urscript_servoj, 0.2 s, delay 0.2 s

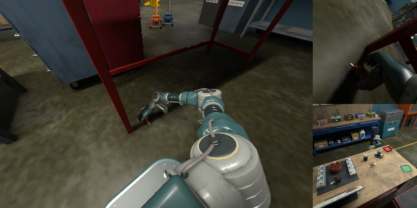R joints 46 56 -74 73 -65 49 80, 510 -261 47, 19 -1 -98, 1 100 -1, 66, tips 15 6 124, 21 88 125, 4 87 125, -12 88 122, -27 90 109. Torso joints 36. Base. Head -38 50. Camera 112 -50 753, 50 -39 -77, -62 -79 0
servoj([0.7951, 0.9717, -1.2881, 1.2825, -1.1369, 0.8482, 1.3962])
rq_move(80)
set_thumb([0.015, 0.006, 0.124])
set_index([0.021, 0.088, 0.125])
set_middle([0.004, 0.087, 0.125])
set_ring([-0.012, 0.088, 0.122])
set_little([-0.027, 0.090, 0.109])
set_torso([0.036])
set_base([0.000, 0.000, 0.0000])
set_head([-0.6636, 0.8736])

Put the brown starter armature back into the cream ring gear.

servoj([0.7848, 0.9568, -1.2871, 1.2620, -1.1333, 0.8423, 1.3803])
rq_move(79)
set_ring([-0.012, 0.089, 0.122])
set_little([-0.028, 0.090, 0.109])
set_head([-0.6614, 0.8733])
